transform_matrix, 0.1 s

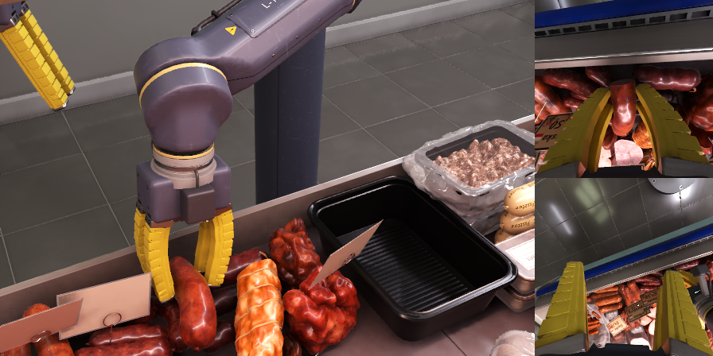R 593 -346 228, 0 0 -100, 0 100 0, 110. L 700 -140 49, 15 -6 -99, -47 87 -12, 38. Camera 1219 -41 587, -80 0 -60, 0 100 0
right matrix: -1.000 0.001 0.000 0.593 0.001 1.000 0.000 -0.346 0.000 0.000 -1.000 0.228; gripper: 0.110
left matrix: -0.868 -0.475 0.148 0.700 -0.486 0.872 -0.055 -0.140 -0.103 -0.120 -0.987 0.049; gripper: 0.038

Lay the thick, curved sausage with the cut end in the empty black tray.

left matrix: -0.867 -0.475 0.149 0.699 -0.487 0.872 -0.055 -0.141 -0.103 -0.120 -0.987 0.058; gripper: 0.035
